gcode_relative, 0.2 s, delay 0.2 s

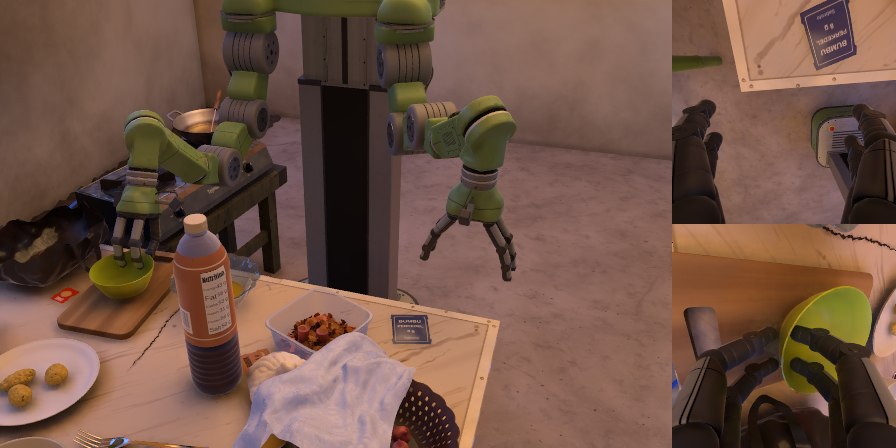R 673 -186 48, 46 4 -89, 88 14 46, 11, tips 18 -13 146, 18 14 146, -18 13 146, -18 -14 147. L 561 448 111, 2 -3 -100, -10 -99 3, 126, tips 18 74 147, 18 -74 147, -18 -74 147, -18 74 147. Camera 1561 571 746, -81 -30 -49, -34 94 -2

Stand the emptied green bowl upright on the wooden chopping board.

T1 G91 G1 X-2.9 Y-0.2 Z6.1 A0.0 B0.0 C0.0 S22.7
T1 M100 (thumb) 0.0 -4.7 0.2
T1 M100 (index) 0.0 4.0 -0.3
T1 M100 (middle) 0.0 4.0 -0.3
T1 M100 (ring) 0.0 -3.6 0.0
